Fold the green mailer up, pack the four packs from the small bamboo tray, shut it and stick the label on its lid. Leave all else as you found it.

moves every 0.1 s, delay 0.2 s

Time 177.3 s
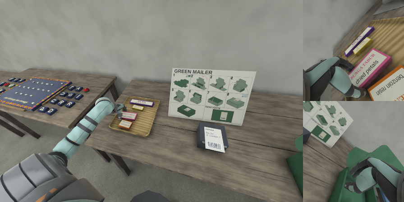C543 R621600268508599512556486582022t513522604i518557605m504557605e620567171 L441638369500600500476500403054t513495604i518429605m503429605e399605283 E531536

hold
L500495499t500489499i500508499m500506499
L500490499
L500485500i500508500m500505500
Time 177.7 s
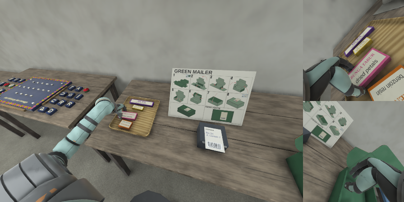C543 R621600268508599512556486582022t513522604i518557605m504557605e620567171 L441638369500600500476500403050t513492605i518429605m503429605e399605283 E531536

L500482500
L500477499
L502471498e497492508
L511469496500499500500
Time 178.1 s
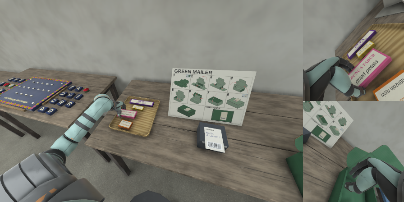C543 R621600268508599512556486582022t513522604i518557605m504557605e620567171 L442632369500600500476500403050t513492604i518430606m503430605e398603285 E531536

L524471492500498500500
L536477488500497500500
L543485486500496500500
L546490485500495500500e524507520
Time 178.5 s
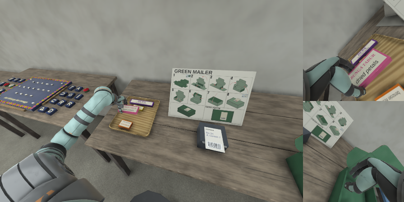C543 R621600268508599512556486582022t513522604i518557605m504557605e621567171 L449620367500600500479500402050t512493604i518430606m503430605e398599290 E531536

L546492484500496500500e530510520
L546492484500496499500
L546492485500496499500
L546492485500496500500
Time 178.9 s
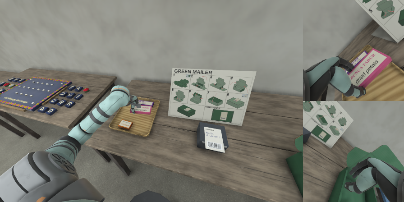C543 R621600268508599512556486582022t513522604i518557605m504557605e620567171 L470616360499600500485500401050t512493604i518430606m503430605e407601298 E531536

L546492484499496500500
L546492484499496499500
L546492485500496499500
L534493488500497499500
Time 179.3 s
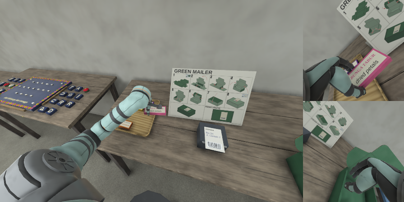C543 R621600268508599512556486582022t513522604i518557605m504557605e620566170 L490613354499600500492500400050t512493604i518430606m503430605e425605307 E531536

L515496494
L502498498
hold
hold
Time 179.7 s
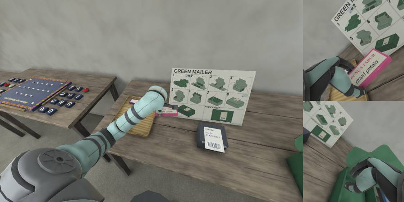C543 R620600268508599512556486582022t513522604i518557605m504557605e620566170 L502611350500600500495500400050t512493604i518430606m503430605e440607309 E531536

hold
hold
L498499500500499500500
hold
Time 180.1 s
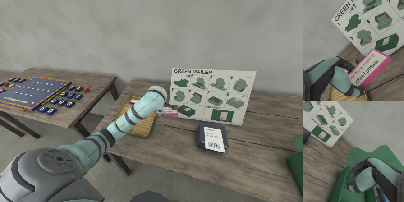C543 R621600268508599512556486582022t513522604i518557605m504557605e620566170 L503611350500600500495500400050t512493604i518430606m503430605e441607309 E531536

hold
hold
B500499497
B499495490
B499489479
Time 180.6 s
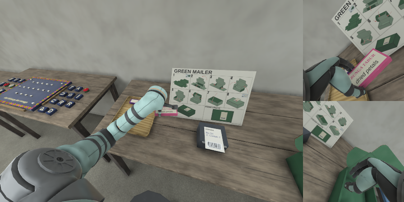C543 R621600268508599512556486582022t513522604i518557605m504557605e620566170 L502611350500600500496500400050t512493604i518430606m503430605e441607309 E531536

Lt502489499i499507499m500505499 B498483467
L502497497501500501500 B497478456
B496473447
B496469440
